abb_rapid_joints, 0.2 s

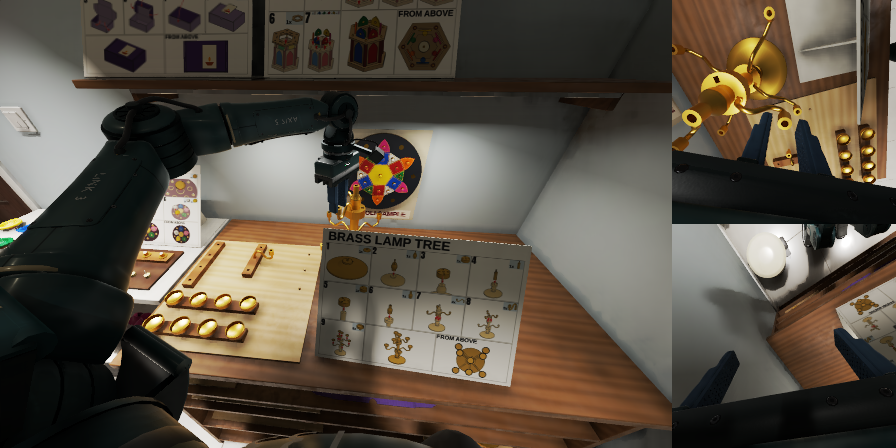R joints 157 70 -125 100 -64 115 -151, 349 -400 416, -1 0 -100, 0 100 0, 110. L joints 110 38 -103 77 -75 92 -62, 544 235 279, 1 0 -100, -99 16 -1, 28. Torso joints 410. Base. Head 25 35. Camera 109 37 556, 74 35 -57, 42 -91 0
T_ROB_R: MoveAbsJ [156.7,70.2,-125.1,100.4,-64.1,115.4,-150.7], vmax, fine, tool0;
T_ROB_R: g_MoveTo 110.0;
T_ROB_L: MoveAbsJ [109.7,37.6,-103.3,76.8,-74.9,92.1,-61.7], vmax, fine, tool0;
T_ROB_L: g_MoveTo 28.2;
Set_torso [410.5];
Set_base [0.0,0.0,0.0];
Set_head [25.0,35.1];

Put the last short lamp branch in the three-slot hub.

T_ROB_L: MoveAbsJ [111.6,39.6,-104.0,78.0,-75.4,92.7,-50.2], vmax, fine, tool0;
Set_base [-0.1,-0.1,0.0];
Set_head [24.9,35.0];
